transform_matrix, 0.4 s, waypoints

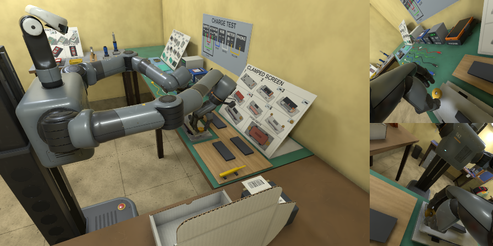R 579 -65 857, -1 -1 -100, -99 17 1, 19, tips 17 29 123, 25 65 124, 6 64 124, -14 43 56. L 576 136 881, -1 0 -100, -37 -93 0, 40, tips 17 -18 123, 26 -75 125, 6 -75 124, -13 -41 67. Base. Camera 228 -766 1398, 30 78 -55, 93 -36 0
right matrix: -0.171 -0.985 -0.012 0.579 -0.985 0.171 -0.006 -0.065 0.008 0.011 -1.000 0.857; gripper: 0.019; thumb: 0.017 0.029 0.123; index: 0.025 0.065 0.124; middle: 0.006 0.064 0.124; ring: -0.014 0.043 0.056
left matrix: 0.931 -0.365 -0.013 0.576 -0.365 -0.931 0.002 0.136 -0.013 0.003 -1.000 0.881; gripper: 0.040; thumb: 0.017 -0.018 0.123; index: 0.026 -0.075 0.125; middle: 0.006 -0.075 0.124; ring: -0.013 -0.041 0.067
base: 0.000 0.000 0.000

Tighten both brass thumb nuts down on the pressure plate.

right matrix: -0.172 -0.985 -0.011 0.580 -0.985 0.172 -0.005 -0.066 0.007 0.009 -1.000 0.856; gripper: 0.004; thumb: 0.023 0.065 0.106; index: 0.023 0.043 0.116; middle: 0.006 0.047 0.116; ring: -0.013 0.043 0.056
left matrix: 0.928 -0.374 0.003 0.576 -0.374 -0.928 -0.004 0.134 0.004 0.003 -1.000 0.860; index: 0.026 -0.075 0.124
